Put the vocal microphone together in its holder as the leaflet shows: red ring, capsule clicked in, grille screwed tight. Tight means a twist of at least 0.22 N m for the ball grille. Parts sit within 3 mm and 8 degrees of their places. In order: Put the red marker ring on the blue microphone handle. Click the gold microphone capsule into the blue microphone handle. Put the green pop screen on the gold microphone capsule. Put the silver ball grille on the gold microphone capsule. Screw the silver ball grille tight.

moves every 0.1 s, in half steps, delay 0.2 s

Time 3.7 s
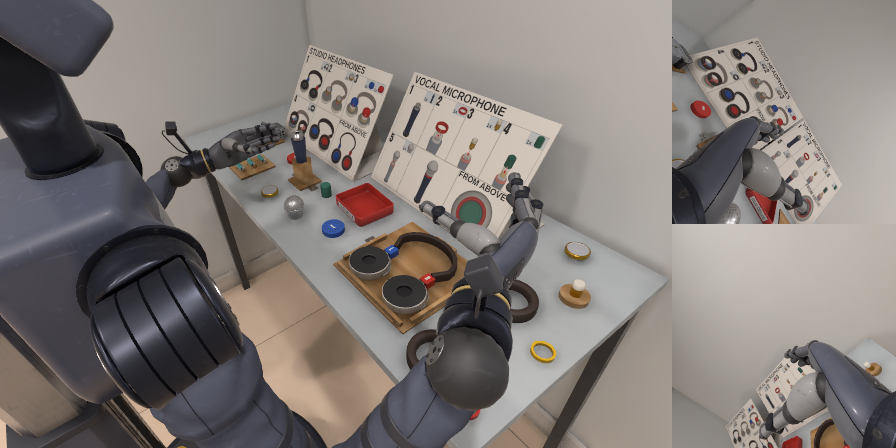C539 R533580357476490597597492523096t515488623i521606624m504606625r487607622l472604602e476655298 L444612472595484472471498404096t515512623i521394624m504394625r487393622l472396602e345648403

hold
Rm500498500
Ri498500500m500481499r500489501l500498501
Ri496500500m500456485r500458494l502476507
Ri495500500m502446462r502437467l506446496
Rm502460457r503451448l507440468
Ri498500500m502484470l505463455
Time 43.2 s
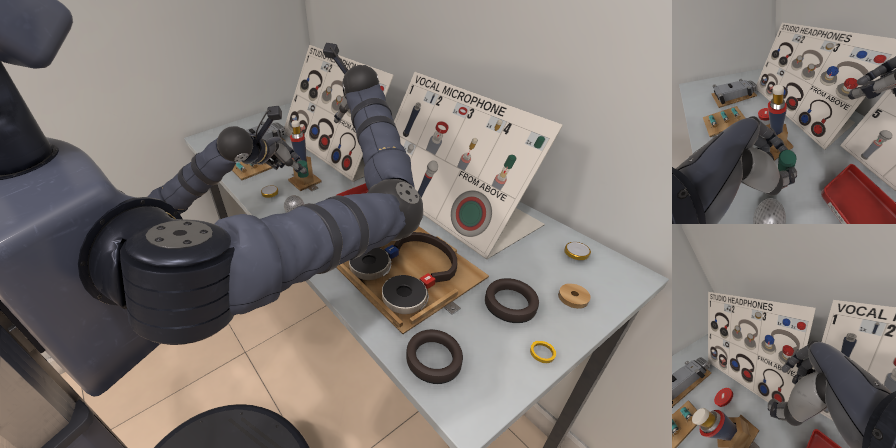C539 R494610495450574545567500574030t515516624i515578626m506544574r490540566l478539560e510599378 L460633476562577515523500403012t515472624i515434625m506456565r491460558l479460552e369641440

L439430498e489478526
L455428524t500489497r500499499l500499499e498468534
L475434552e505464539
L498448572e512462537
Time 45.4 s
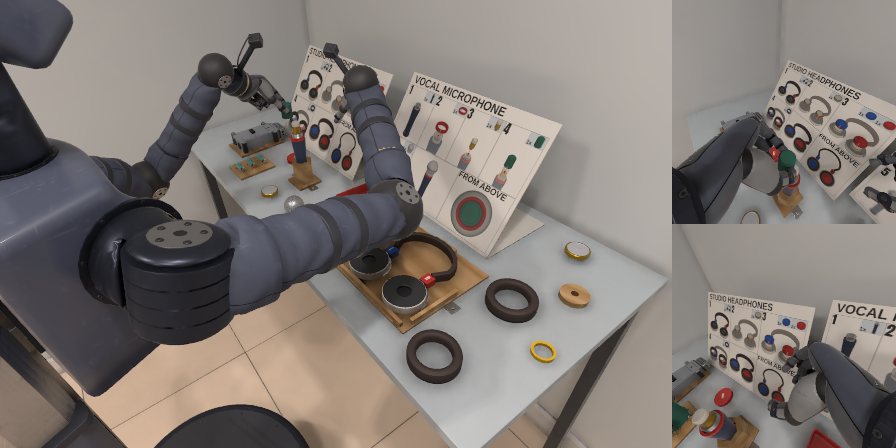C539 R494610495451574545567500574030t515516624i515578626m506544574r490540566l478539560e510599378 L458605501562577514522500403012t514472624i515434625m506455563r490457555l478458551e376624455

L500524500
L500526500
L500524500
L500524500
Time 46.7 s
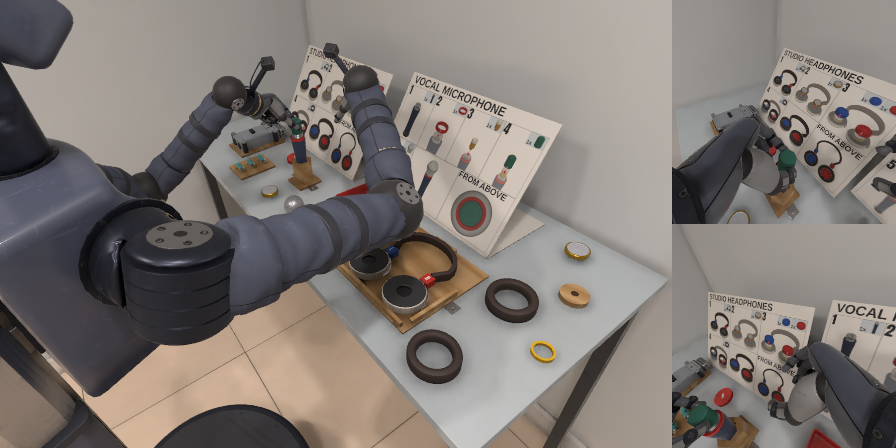C539 R494610494451574545567500574030t515516624i515578626m506544574r490540566l478539560e510599378 L459616501563577514522500402013t515472624i515434625m506455563r490457555l478458551e373629451

Lt500501500i500499500
R500500497 L499496499t500502500i500497500
R495500480 L488472495t500503500i500496500
R489500458 L474446486t500508500i500492500m500501503r500501502l500501501
R483498440 L455444462500510500500t500513500i500489500m500500506r500504504l501503503
R481498434 L444460438499520501500i500491500m500500506r500501505l500501504
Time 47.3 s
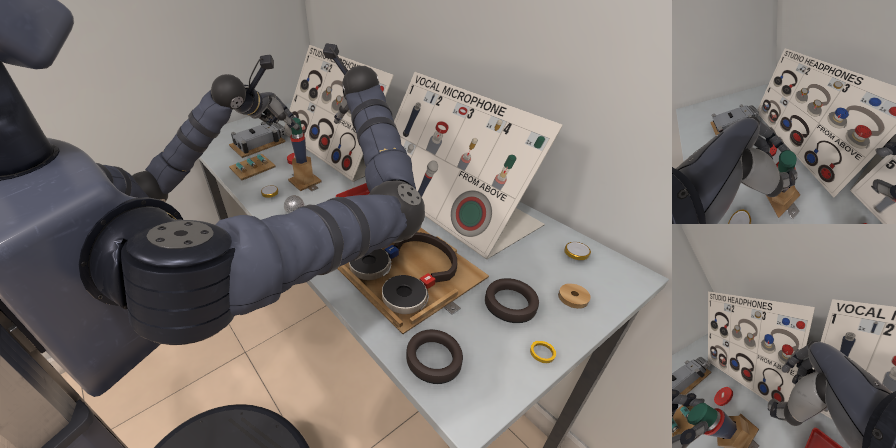C539 R494610493451574545567500574030t515516624i515578626m506544574r490540566l478539560e511600376 L458614501563577514522500402017t515475624i515431625m506455563r490457555l478458551e373629452

R483500445 L450502427499522501500m500500506r500501503l500501503e447520491
R488500463 L466542426499522501500i500498500m500501505r500500506l501501505
R495500483 L481560439500528503500m500501504r500501505
L492562456500534503500r500500504l501500504
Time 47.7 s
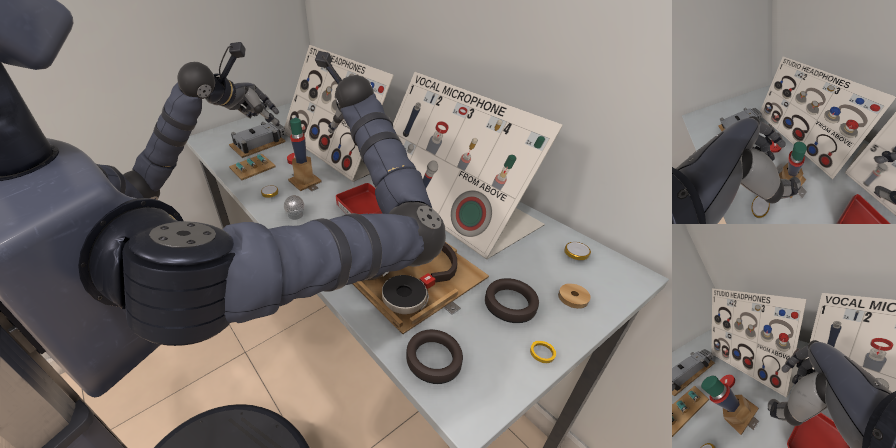C539 R490610480451574545568500574030t515516624i515578626m506544574r490540566l478539560e517603366 L448607489564577507511500401034t515487624i515420625m506456570r490459560l478460555e366630453

L499568463499538501500r500500502
L501574462500538500500l500500501
R499500499 L504582459500538500500
L505586458500536500500
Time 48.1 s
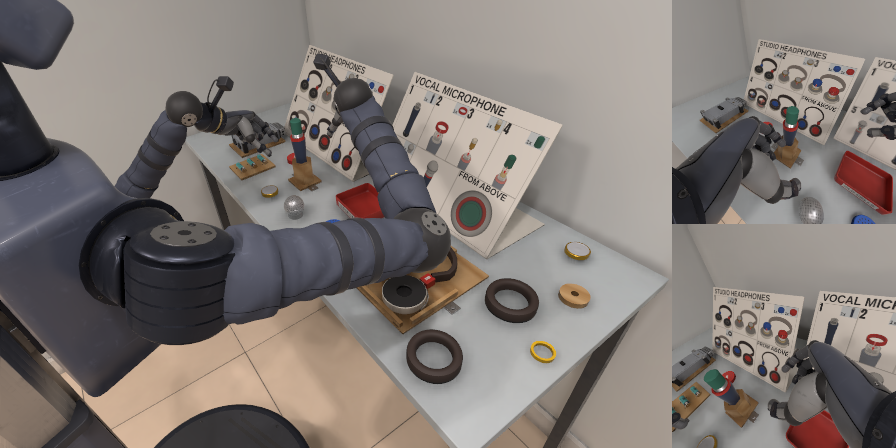C539 R490610478451574545567500574030t515516624i515578626m506544574r490540566l478539560e518604365 L446621477562578492487500401035t515488624i515419625m506457574r490460566l479461559e353637445

L505572466500528500500
L504550478499518501500
L503526489500510500500
hold
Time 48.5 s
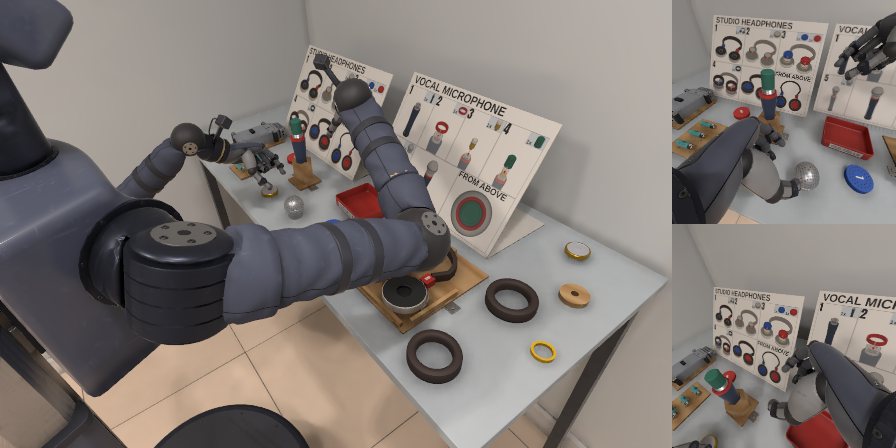C539 R489610478451574545567500574030t515516624i515578626m506544574r490540566l478539560e518604364 L447639467557578475460500408035t515488624i515419625m506457574r490460566l479461560e341642437

L500500500500500500500
hold
hold
Lt500501500i500498500m500500501
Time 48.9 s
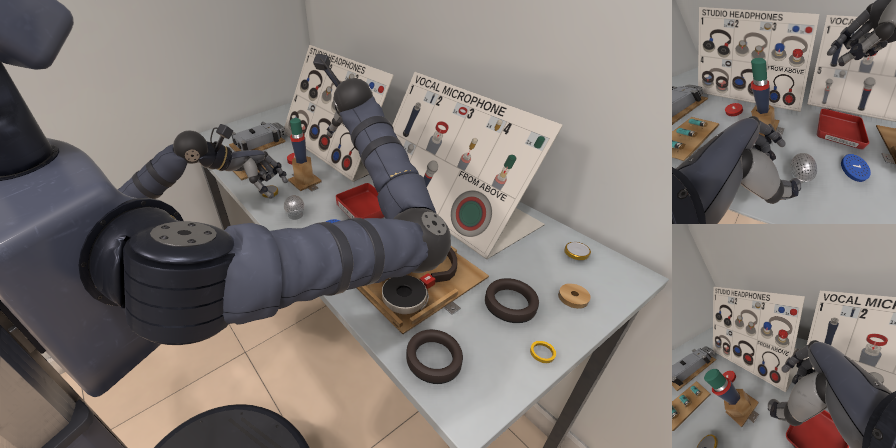C539 R490610478451574545567500574030t515516624i515578626m506544574r490540566l478539560e518604364 L447641466556578474458500409035t515488624i515419625m506457574r490460566l479461560e340642436

Lt500506501i502492501m499499512
Lt500514501i505484501m498485535
Lt500520500i506483500m499463546
Lt500518498i506485498m501443535
Li504492498m502454515
Lm501473502
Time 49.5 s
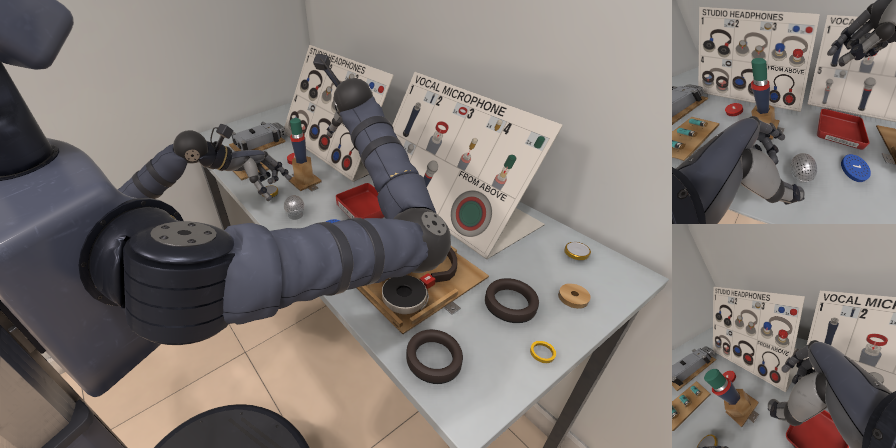C539 R489610478451574545567500574030t515516624i515578626m506544574r490540566l478539560e518604364 L447641466556578474458500409065t515502625i519403626m505442611r490460566l479461560e340642436

hold
hold
L513520494t500492502i500508501m500509500
L526538487501498501500t500488502i500512501m500511500
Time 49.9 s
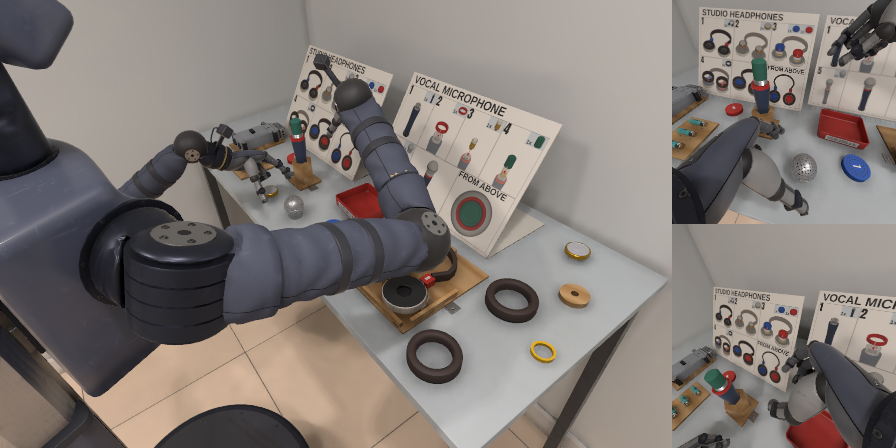C539 R489610478451574545567500574030t515516624i515578626m506544574r490540566l478539560e518604364 L447641466556578474458500409096t515512623i523395624m506395626r490460566l479461560e340642436

L532546485t500492501i500508500m500511500
L530544486t500496500i501503500m500504500e516512485
L523534487t500498500i501502500m500503500
L515522492500500500500t500501500i501500500m500500499
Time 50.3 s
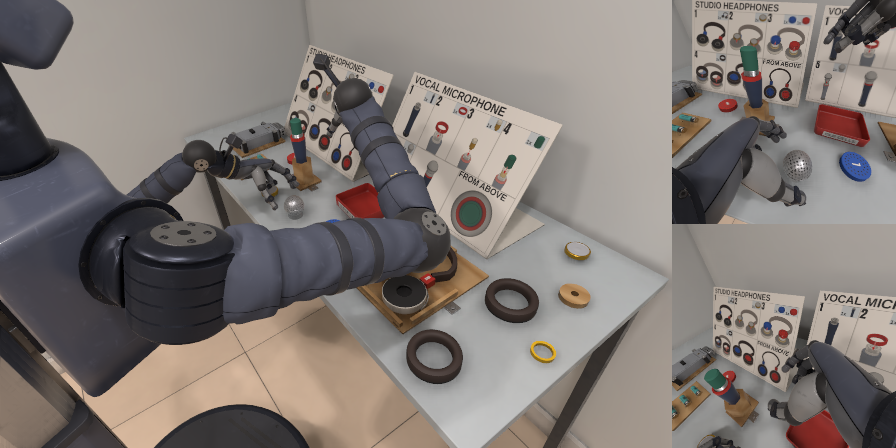C539 R490610478451574545567500574030t515516624i515578626m506544574r490540566l478539560e518604364 L452648465556579475459500409082t515502625i523406626m506405626r490460566l479461560e344645433

L507512496t500496500i500502500m500503499r500500499l500500499
Lt500498500i500501500m500501500r499500500l501500500
Lm500502500l501500500
Lt500494500i499504500m500503500r500500498l500500499
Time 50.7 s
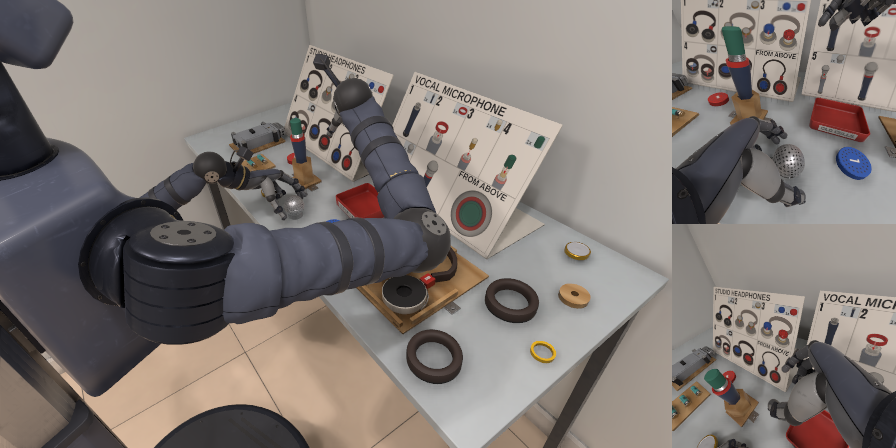C539 R489610478451574545567500574030t515516624i515578626m506544574r490540566l478539560e518604364 L455653463556579474459500409079t515501625i524407626m506408625r490460566l479461560e346646432

Lt500499500i500501500m501500500r501500500l499500500
Lt500501500i500499500m500498501r500500501
Ll500500501
Lm500499500
Lt500498500i500503500m500504500l501500500
Li500504500
Li500504500m500505500
Lt500498500i500504500m500505500
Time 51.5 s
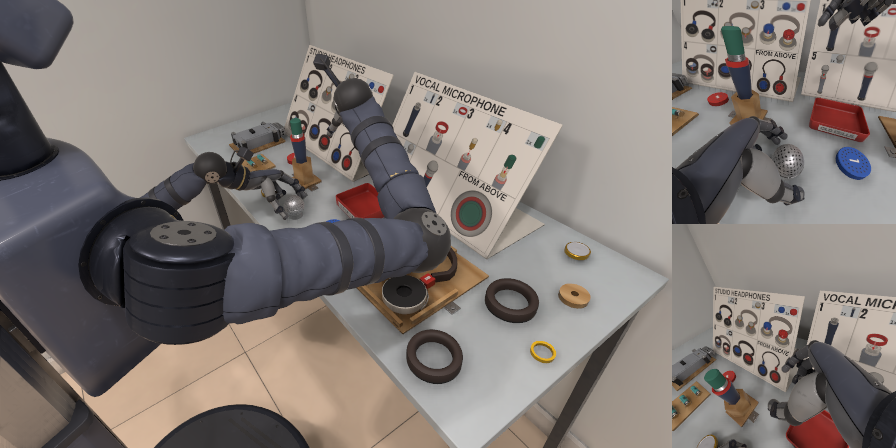C539 R489610478451574545567500574030t515516624i515578626m506544574r490540566l478539560e518604364 L455653463556579474459500409074t515498625i524409626m506409626r490460566l478461560e346646432

Lt500498500i500504500m500505500
Lt500497500i500504500m500505500
Li500505500m500505500
Lt500497500i500505500m500505500
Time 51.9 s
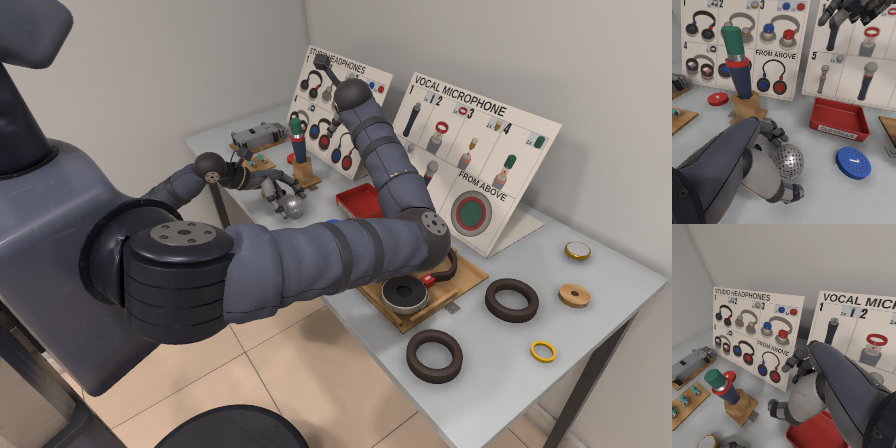C539 R490610478451574545567500574030t515516624i515578626m506544574r490540566l478539560e518604364 L455653463556579474459500409066t515495625i524414626m506415626r490460566l479461560e346646432

Li500505500m500506500
Lt500497500i500505500m500506500
Lt500497500i500505500m500506500
Lt500497500i500505500m500506500
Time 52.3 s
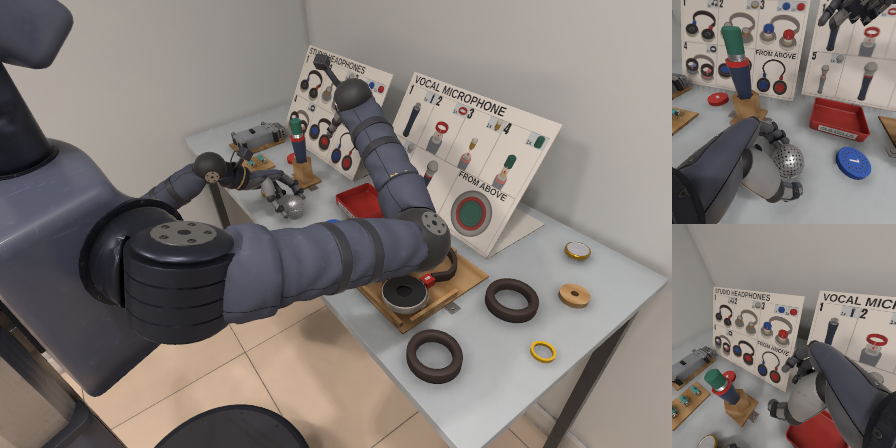C539 R490610478451574545567500574030t515516624i515578626m506544574r490540566l478539560e518604364 L455653463556579474459500409056t515492625i524420626m506422626r490460566l479461560e346646432

Lt500496500i500506500m500506500
Lt500501500i500506500m500501500
Li500503500m500500499
Lt500492499i499503499m500505498r500500499l500500499
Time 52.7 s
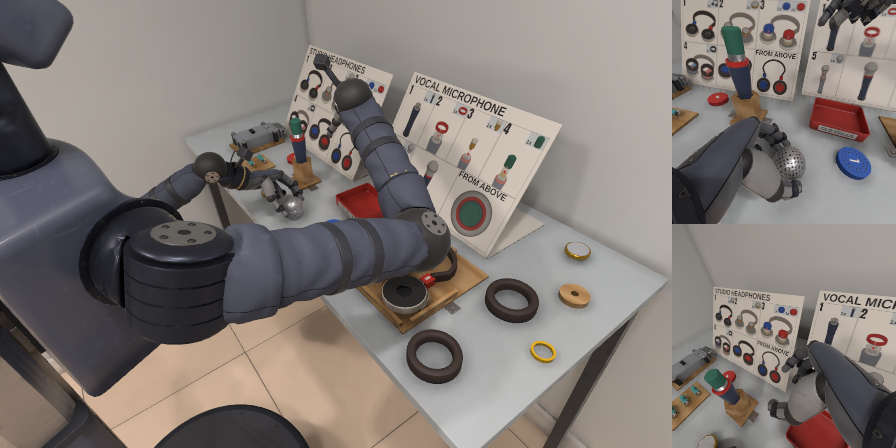C539 R489610478451574545567500574030t515516624i515578626m506544574r490540566l478539560e518604364 L455653463556579474459500409048t515490625i524427626m506428626r490460566l479461560e346646432

Lt501481498i499506498m500509497r500500497l500500497
Lt502476497i499509498m500512497l501500497
L500494500i499510498r500500497
L500468500t501476496i499512497m500514496r500500497l501499497
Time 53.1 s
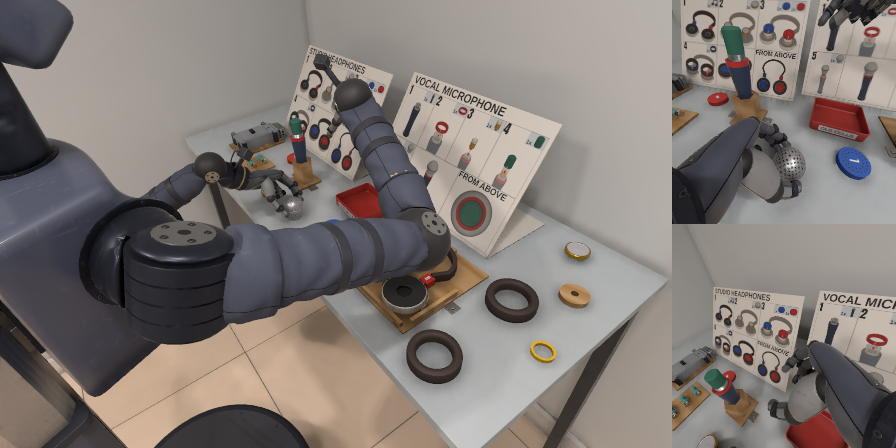C539 R490610478451574545567500574030t515516624i515578626m506544574r490540566l478539560e518604364 L455653463556579474459500409045t515489624i524429625m506429625r490460564l479461558e346646432

L497438505
L483422523500498500500r500500497l500500498
L469416544500496500500i498511498r500499497l500500498
L459418556500494500500
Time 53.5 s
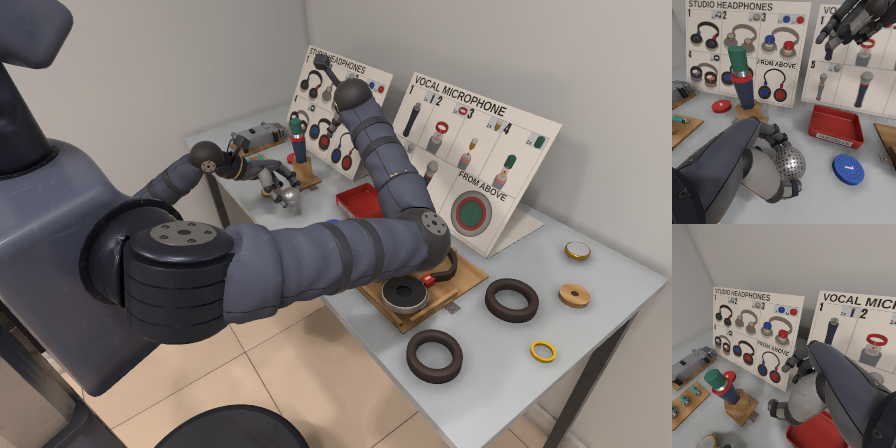C539 R490610478451574545567500574030t515516624i515578626m506544574r490540566l478539560e518604364 L455644464556579475459500409044t515489624i524430625m507430626r490460561l479460555e347645434

L456422561500494500500
L458422564500494500500r500499498l500499498
L465422566500492500500
L476424572500492500500
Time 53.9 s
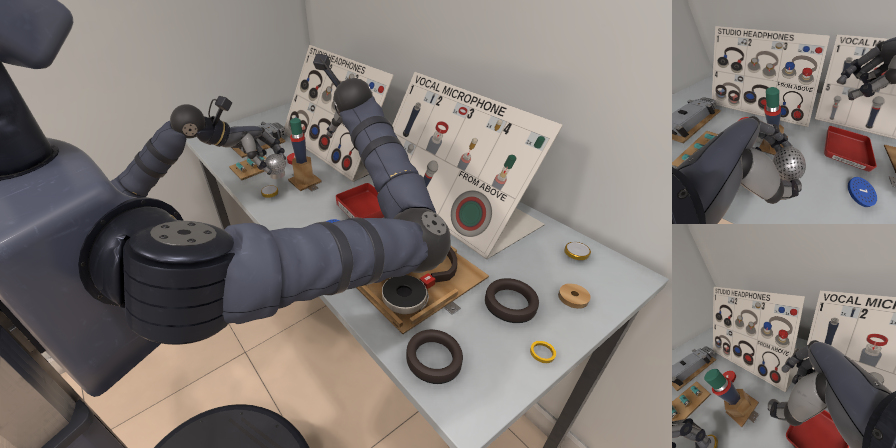C539 R489610478451574545567500574030t515516624i515578626m506544574r490540566l478539560e518604364 L446627476557579477463500407044t515489624i524429626m507430626r490459558l479460553e346638444

L486428577500494500500r500499499l500499499
L500432581500494500500
L513438580500494500500
L518452565
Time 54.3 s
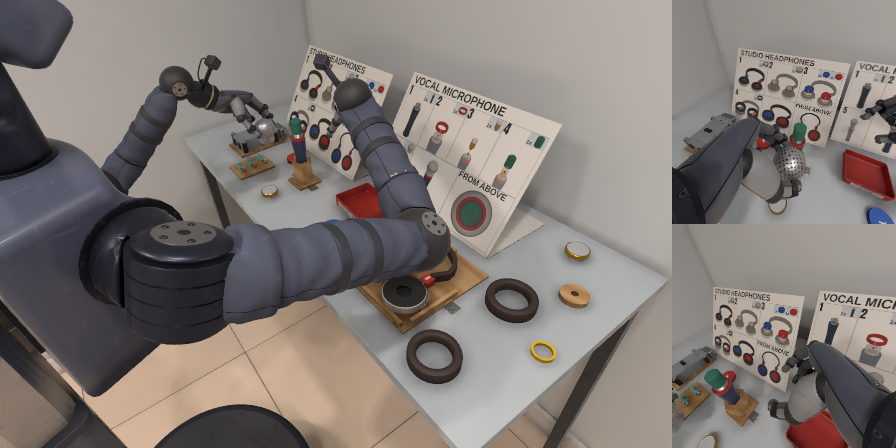C539 R489610478451574545567500574030t515516624i515578626m506544574r490540566l478539560e518604364 L441610493559579480468500405044t515489624i524429626m507430626r490458556l478459551e348628454

L517468546500496500500
L510484526
hold
hold
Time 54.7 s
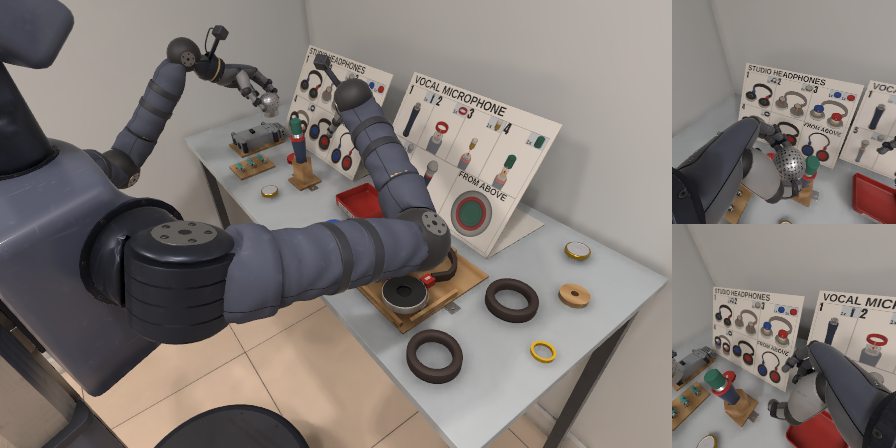C539 R490610478451574545567500574030t515516624i515578626m506544574r490540566l478539560e518604364 L445601506559579481471499404044t515489624i524429626m507430626r490458556l478458551e356618461

hold
hold
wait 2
L524500494
L552502489
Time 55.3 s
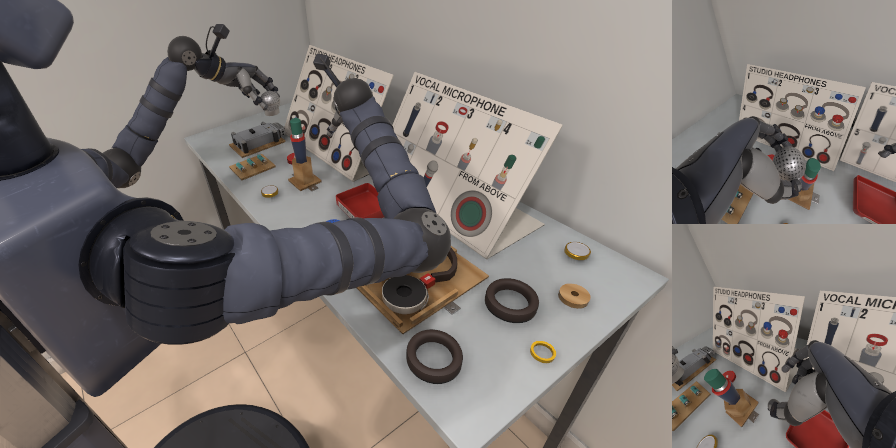C539 R490610478451574545567500574030t515516624i515578626m506544574r490540566l478539560e518604364 L445601506559579482471500404044t515489624i524429626m507430626r490458556l478458551e357618461

L565504485503502500500
L562506485t502476496m499514495r499499499
L539514489500500500500
L516520497
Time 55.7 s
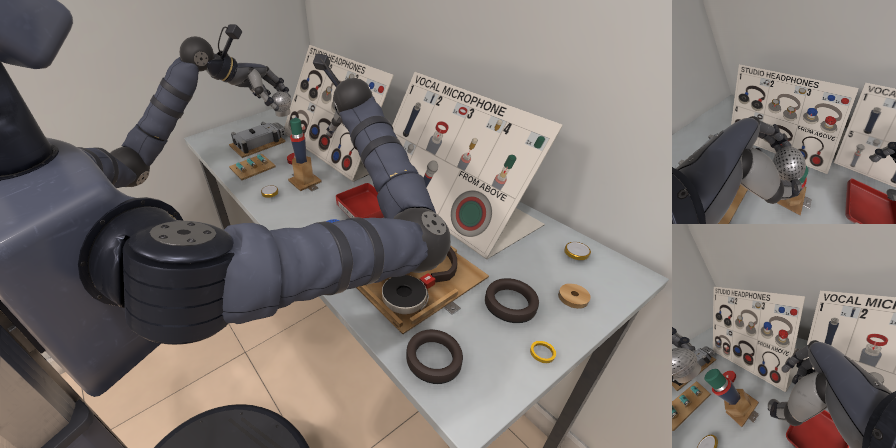C539 R490610478451574545567500574030t515516624i515578626m506544574r490540566l478539560e518604364 L454602504559579482470500405044t515489624i524429626m507430626r490458556l478458551e364617461

L503526500
L500528500
L501526499
L500526500
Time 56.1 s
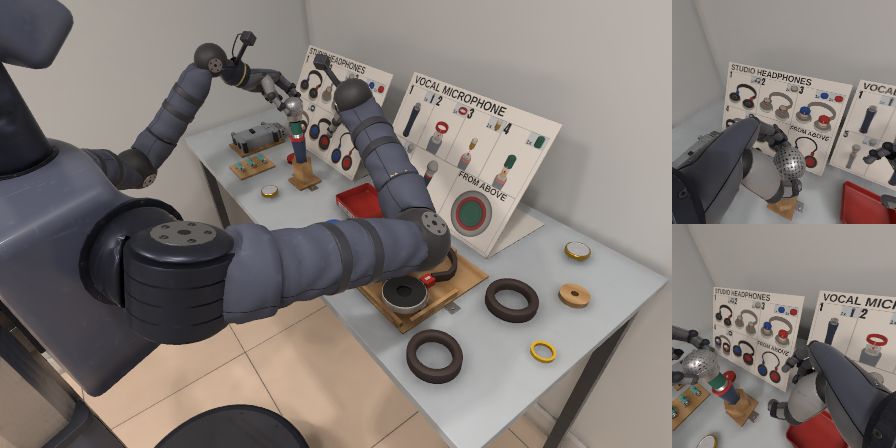C539 R489610478451574545567500574030t515516624i515578626m506544574r490540566l478539560e518604364 L459606503559579482470500405044t516489624i524429626m506430626r489457556l478458550e367619460

L499528499
L497526500
L500526500
L500526500
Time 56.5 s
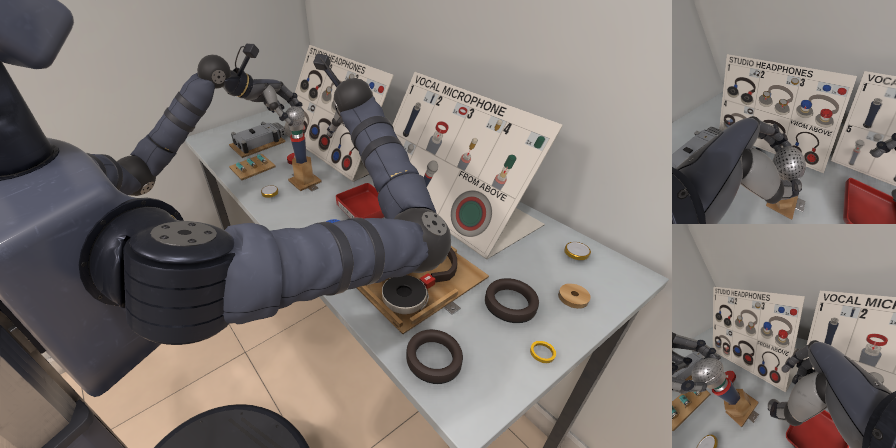C539 R490610478451574545567500574030t515516624i515578626m506544574r490540566l478539560e518604364 L459612503559579482470500405044t516489624i524429626m506430626r489457556l478458550e365622458

L500516500
hold
hold
hold
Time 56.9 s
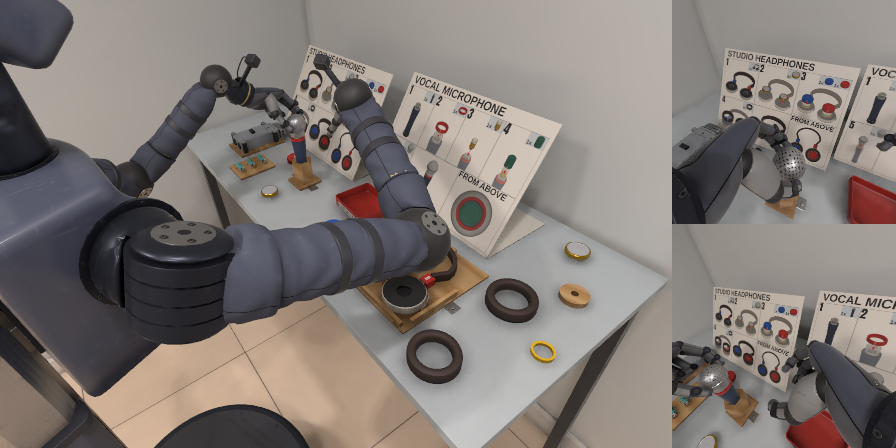C539 R489610477451574545567500574030t515516624i515578626m506544574r490540566l478539560e518604364 L459616503559579482470501405044t516489624i524429626m506430625r489457556l478458550e364625456

hold
L501504501499520501500
L501504504499538501500
L501504504499546501500
L501504504500546500500
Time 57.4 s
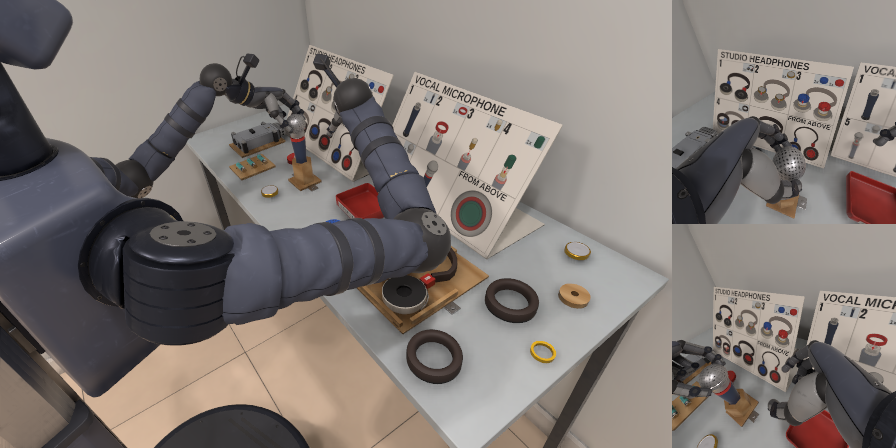C539 R489610477451574545567500574030t515516624i515578626m506544574r490540566l478539560e518604364 L459616503557579477461501408044t516489624i524429626m506430625r489457556l478458550e364624457

L503504503500546500500
L503502503499544501500t500476496
L501502501499528501500
R499500501 L499502501
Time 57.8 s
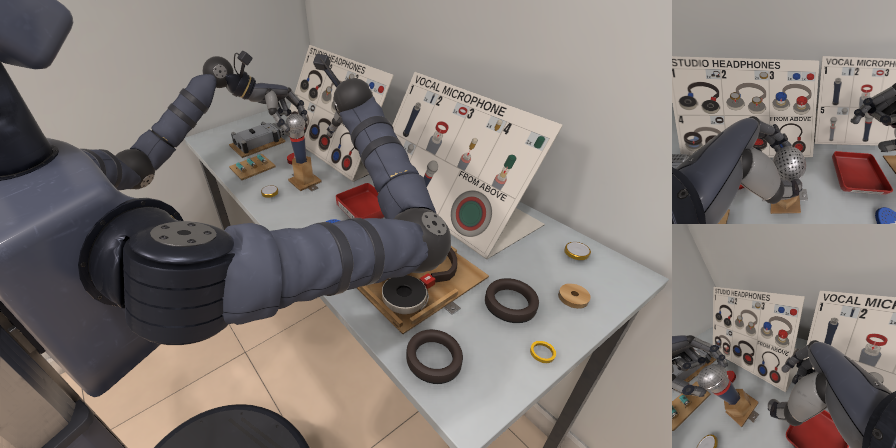C539 R490610477451574545567500574030t515516624i515578626m506544574r490540566l478539560e518604364 L460616503546579459432501426044t516489624i524429626m506430625r489457556l478458550e366619460

hold
hold
L497504500t500482498i499508498m499510497
L497504500499502501500t500494500i500503500m500504499
Lt500501500i500499500m500499500
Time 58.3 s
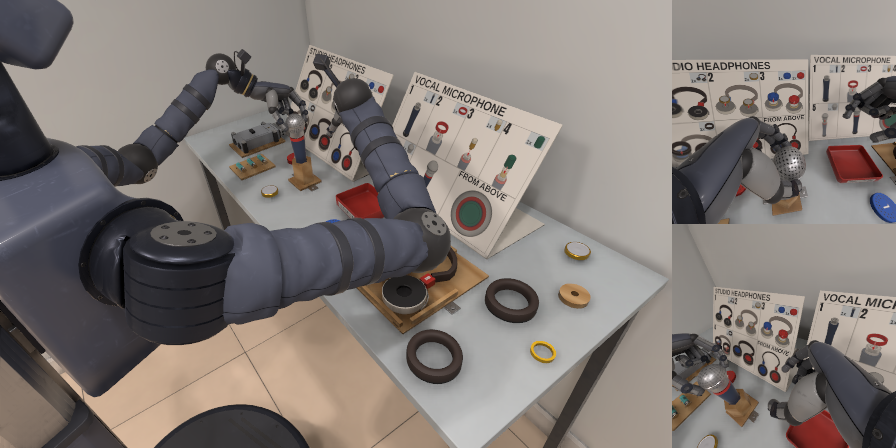C539 R489610478451574545567500574030t515516624i515578626m506544574r490540566l478539560e518604365 L460616504543579456427501432044t516489624i524429626m506430625r489457556l478458550e368616462

Lt500502500i500498500m500498500
Lt500503500i499497500m500497500
L501502499500500503500t500504500i499497500m500496500
L506496497503500519500t500507500i499485500m500486500r500502504l501501504
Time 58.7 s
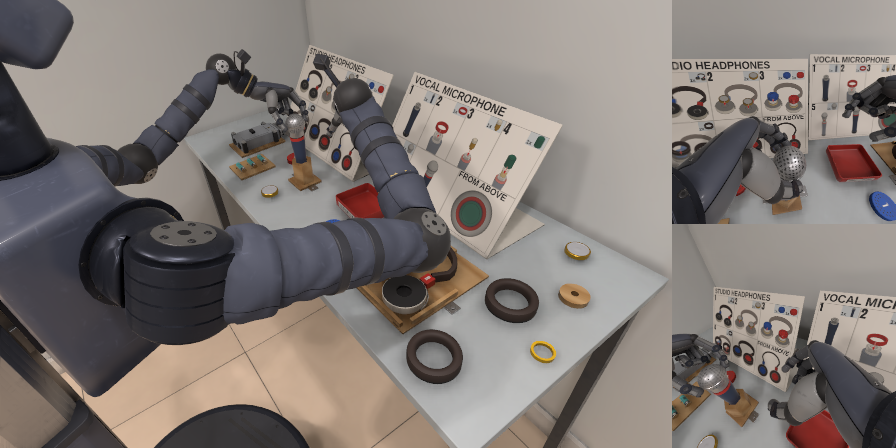C539 R489610478451574545567500574030t515516624i515578626m506544574r490540566l478539560e518604365 L459617504542579455426501432048t516491624i525427626m506428626r489457556l478458550e368616462

L509492498505498536500t499503500i500487500r500501504l500501503
L509492498506496543500t499499500i500492499r500502507l501502505
R501500499 L507496499506496546500t499497500i500499499r500500504l500501502
L506498500503490545500t500497500i500501500r500500503l500500502
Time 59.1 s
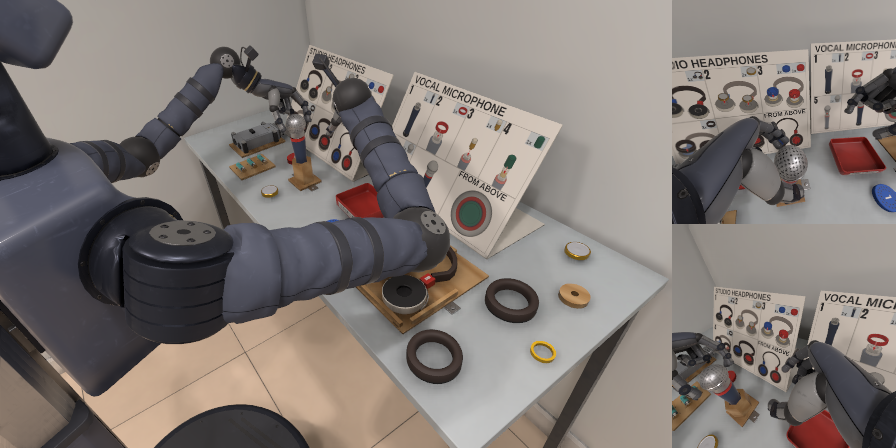C539 R489610478451574545567500574030t515516624i515578626m506544574r490540566l478539560e518604365 L460617503528586457428489432068t515496624i524413626m506415626r490458559l478459554e373608465

L506498500500482545500r500500502l500500502
L506498500499472547500r500500502
L506498500496458547500r500500502l501500502
L504500499498436545500l501500502e565444485
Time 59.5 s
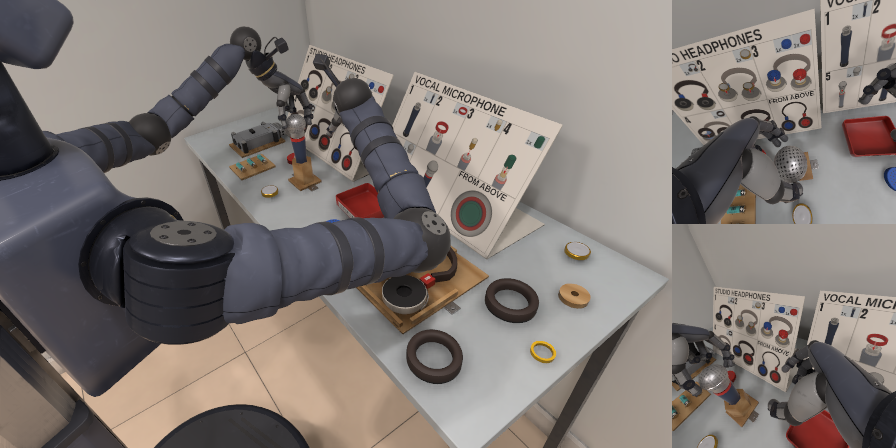C539 R489610478451574545567500574030t515516624i515578626m506544574r490540566l478539560e518604365 L460617504501591459443466425065t515493624i524414626m506414626r490459564l478460557e385595466

L501500499498418542500r500501501e559436482
L496498501499406525500
L490498501500398508500e504470502
L490502498500394503500e487470506
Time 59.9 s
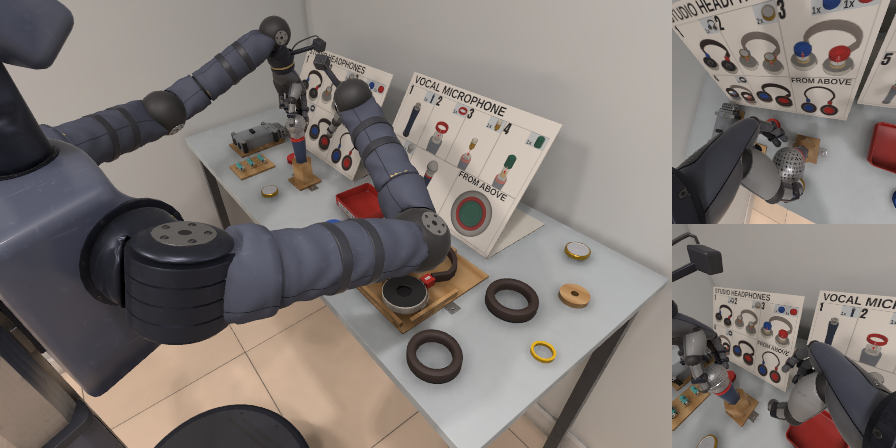C539 R489610478451574545567500574030t515516624i515578626m506544574r490540566l478539560e518604365 L460617503493589454492454412065t515493624i524414626m506414626r490459565l479460559e396585463

L489500499500392500500e485470508
L493498495499392499500e490480504
L493498493500394500500e499492501
L495500491500394500500e497498500
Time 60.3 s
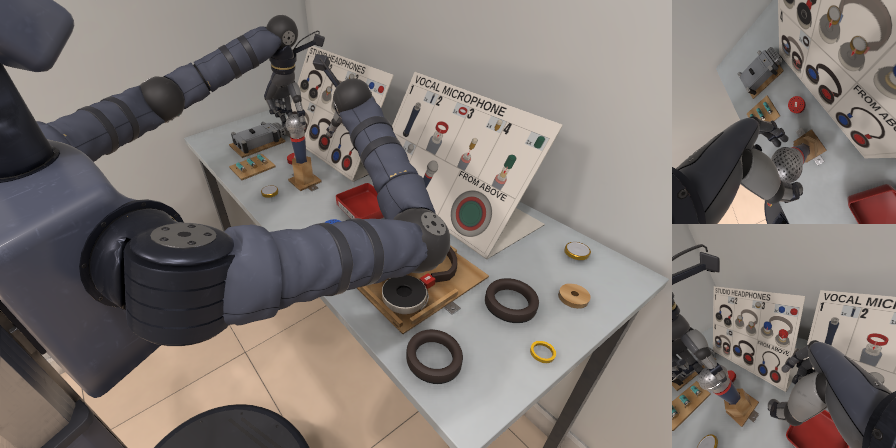C539 R489610478451574545567500574030t515516624i515578626m506544574r490540566l478539560e518604365 L460617503525589461559454434065t515493624i524414626m506414626r490460566l479460559e395579464

L498500491499400499500e499496501
L497500494500438500500
hold
L500498500500498500500
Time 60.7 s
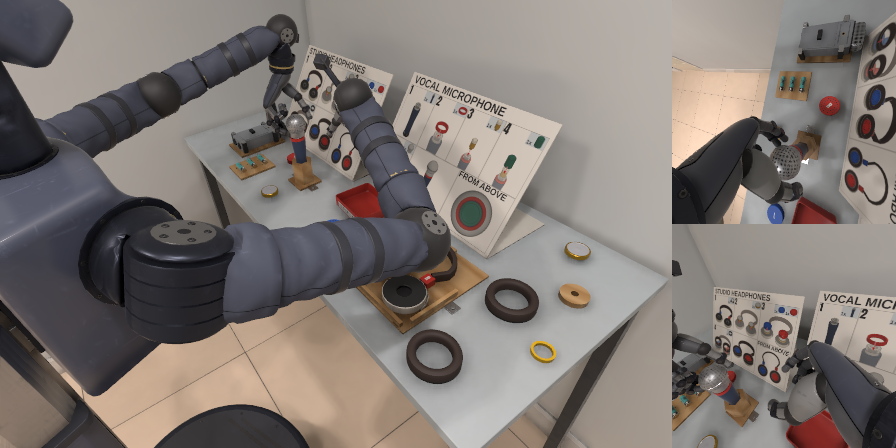C539 R489610478451574545567500574030t515516624i515578626m506544574r490540566l478539560e518604365 L460616503546588491588454496065t515493624i524414626m506414626r490460566l479460559e394578464

L500500500
Lt500496500i500503500m500504500
L499500496t500495500i500504500m500505500
L499500493t500495500i500504500m500505500
Lt500496500i500504500m500505500
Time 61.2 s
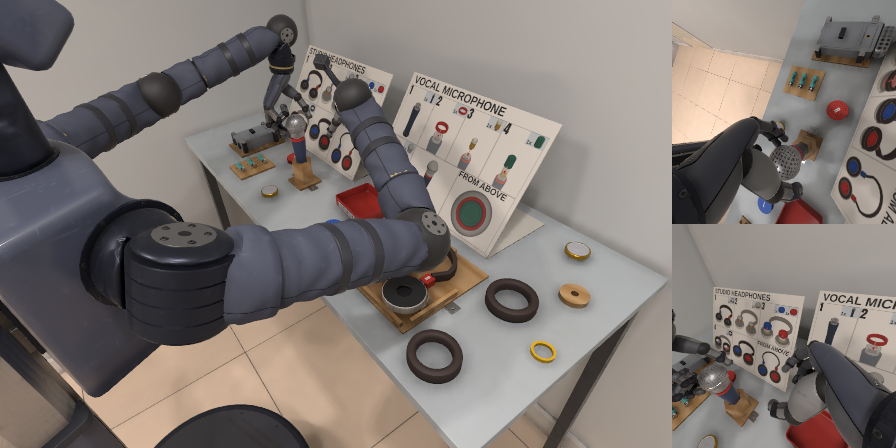C539 R489610478451574545567500574030t515516624i515578626m506544574r490540566l478539560e518604365 L459616503546589495589454504063t515492624i524414626m506414626r490460566l479460559e395578464

L499500499t500496500i500505500m500506500
Lt500496500i500505500m500506500
L500500500500506500500t500496500i500505500m500506500
L501500504500544500500t500501500i500506500m500501500
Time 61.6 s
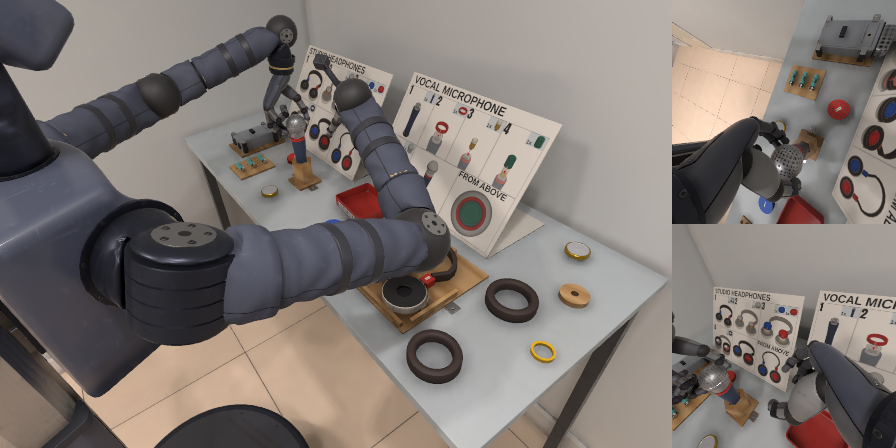C539 R489610478451574545567500574030t515516624i515578626m506544574r490540566l478539560e518604365 L459617502546589495589454504051t515486624i524420626m506422626r490460566l479460559e394578464

L503500506500584500500i500506500m500500499
L504500507500602500500t500492499i500503499m500504498
L505498506500604500500t500481497i499505498m500509497r500500497l500500498
Re500498500 L507498505500604500500t501475495i499508498m500511497e496486501
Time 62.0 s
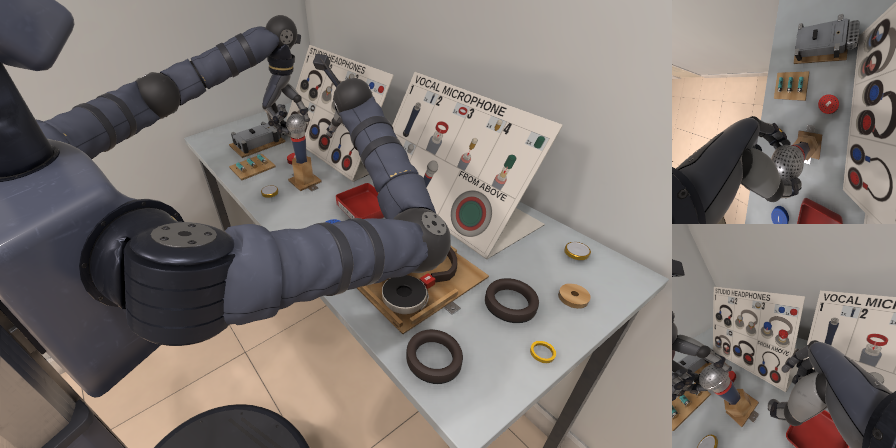C539 R489610478451574545567500574030t515516624i515578626m506544574r490540566l478539560e518604365 L459617502542589480585454475048t516488625i524426626m506424626r490460566l479460559e393578465

L508500503501606501500t500478496i499509498m500512497r500500497l501500497e496484501
L507500502500606500500t500478496i499510498m500513497r500500497
L508500500500604500500l501499498
L507500499501604499500r500500497l500499498
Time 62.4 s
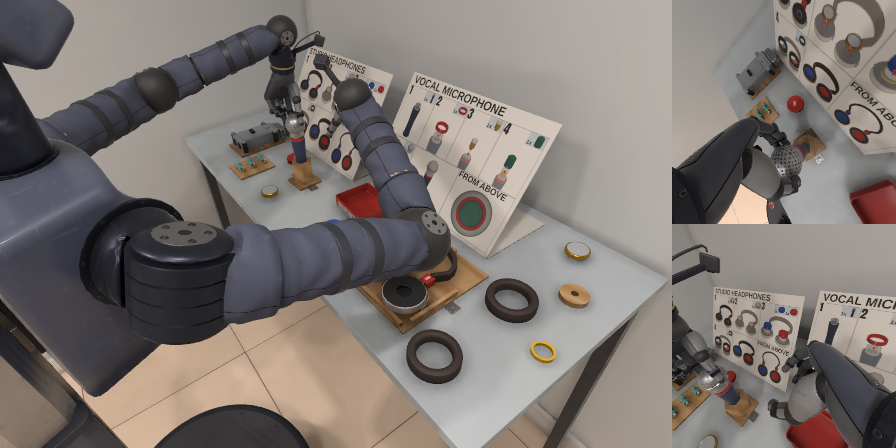C539 R489610478451574545567500574030t515516624i515578626m506544574r490540566l478539560e518604365 L460617502515589456542454422044t516484624i524426625m506425625r490460563l479460557e393575465

L507500496501606499500
L507500496500606500500t499478496r500499497l500500498
L506500495500604500500
Re500500500 L505500493501604499500r500499498l500499498e496496501
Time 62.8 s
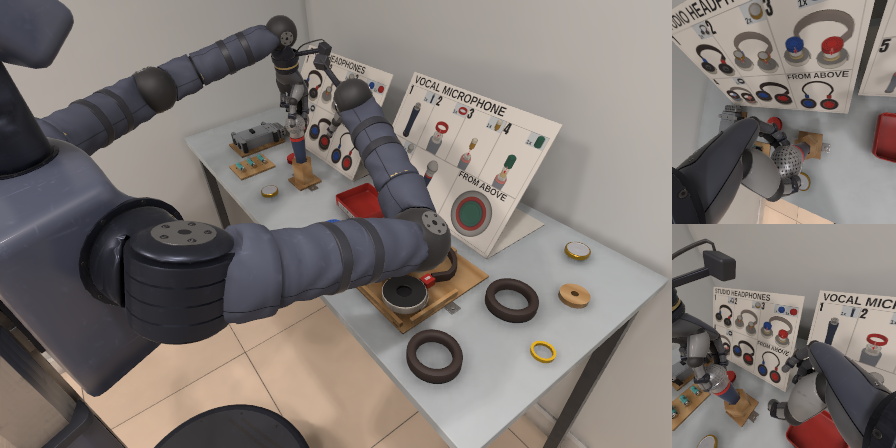C539 R489610478451574545567500574030t515516624i515578626m506544574r490540566l478539560e518604364 L460617502479589459473454415044t517484624i524426625m506425625r490460560l479459554e393575465

L503500492500604500500
L500500492500604500500
L499500493500606500500r500499499l500499499
L498500491500606500500
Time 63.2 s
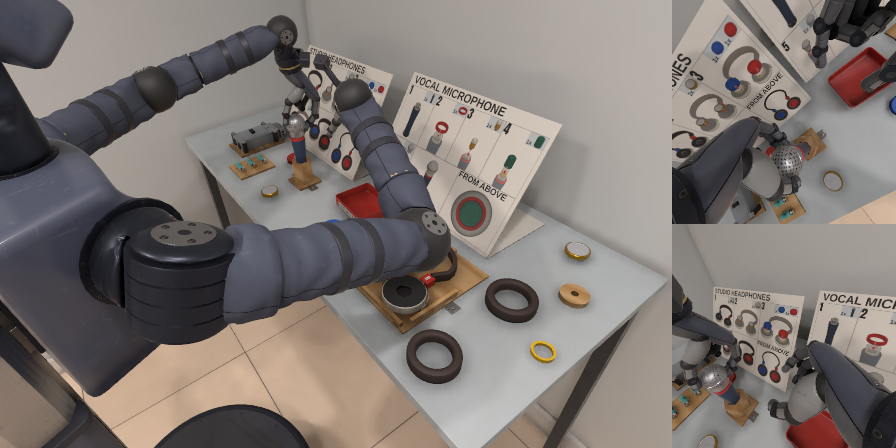C539 R489610478451574545567500574030t515516624i515578626m506544574r490540566l478539560e518604364 L461617502455588486421454460044t516484624i524426625m506425625r490459557l478459552e393575465

L496500493500598500500
L497500497499560499500
L500500500499520499500
hold
